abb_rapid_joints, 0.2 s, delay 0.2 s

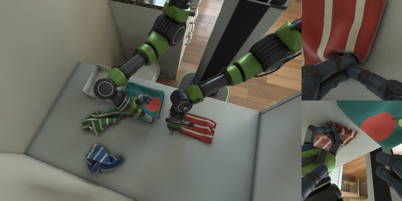R joints 18 21 74 57 -104 133, 516 -227 173, -44 43 -79, -61 -79 -9, 70, tips 0 -44 145, 12 43 147, -12 43 147. L joints -42 25 51 -32 -57 -115, 509 -119 15, -10 -2 -100, 98 16 -10, 0, tips 0 2 139, 12 -3 142, -12 -6 143. Torso joints 768. Base. Camera 709 -109 831, -32 -20 -93, -43 90 -5
T_ROB_R: MoveAbsJ [17.9,21.0,73.7,57.0,-104.3,133.0], vmax, fine, tool0;
T_ROB_R: g_MoveTo 69.5;
T_ROB_R: Set_thumb [0.0,-43.9,145.4];
T_ROB_R: Set_index [11.5,42.8,146.7];
T_ROB_R: Set_middle [-11.5,42.7,146.6];
T_ROB_L: MoveAbsJ [-42.4,24.7,51.2,-31.7,-57.0,-115.2], vmax, fine, tool0;
T_ROB_L: g_MoveTo 0.0;
T_ROB_L: Set_thumb [0.0,2.0,139.3];
T_ROB_L: Set_index [11.5,-3.4,142.4];
T_ROB_L: Set_middle [-11.5,-6.3,143.4];
Set_torso [768.1];
Set_base [0.0,0.0,0.0];

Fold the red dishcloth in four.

T_ROB_R: g_MoveTo 69.7;
T_ROB_R: Set_thumb [0.0,-44.1,145.4];
T_ROB_R: Set_index [11.5,43.1,146.7];
T_ROB_R: Set_middle [-11.5,42.6,146.5];
T_ROB_L: MoveAbsJ [-42.6,24.4,51.1,-31.7,-57.0,-115.0], vmax, fine, tool0;
T_ROB_L: Set_thumb [0.0,-14.0,130.3];
T_ROB_L: Set_index [11.5,8.7,136.4];
T_ROB_L: Set_middle [-11.5,10.3,135.5];
Set_base [0.2,0.0,0.0];
